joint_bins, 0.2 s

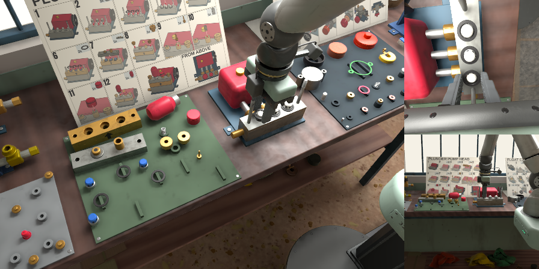R joints 32 26 -32 124 23 36 -80, 249 -355 70, 0 0 -100, 1 100 0, 30. Torso joints 531. Camera 587 5 621, -28 -53 -80, -89 45 1

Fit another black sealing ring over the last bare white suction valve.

130 130 130 128 130 125 126 63 128
